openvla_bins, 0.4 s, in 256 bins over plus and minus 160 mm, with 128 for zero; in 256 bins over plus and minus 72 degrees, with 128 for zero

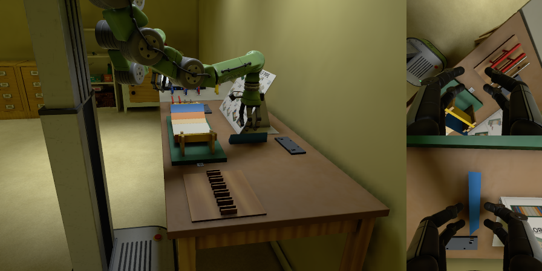R 189 -42 1183, -1 93 37, -20 -37 91, 36, tips 19 -26 147, 18 26 146, -18 26 146, -18 -26 146. L -212 -252 1507, 5 85 52, 52 -47 71, 36, tips 19 26 147, 18 -26 147, -18 -26 147, -18 26 147. Base. Camera 1259, 0 -93 -37

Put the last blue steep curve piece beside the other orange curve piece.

129 134 130 128 131 129 74 128 128 128 128 128 128 128 128 128 128 128 128 128 128 128 128 128 128 74 128 128 128 128 128 128 128 128 128 128 128 128 128 128 128
